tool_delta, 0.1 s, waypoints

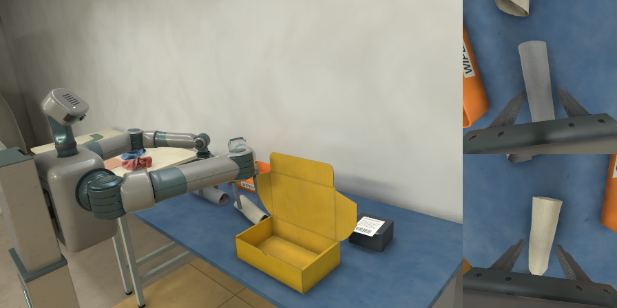R 6 692 1404, 10 96 -27, 93 1 38, 85. L -193 713 1640, 0 100 0, -76 0 -65, 83. Base. Camera 751, -3 31 95, 99 11 0

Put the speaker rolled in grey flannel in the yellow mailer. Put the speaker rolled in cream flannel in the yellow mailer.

R501498535500500500499 L501500514500500499500 B500500500
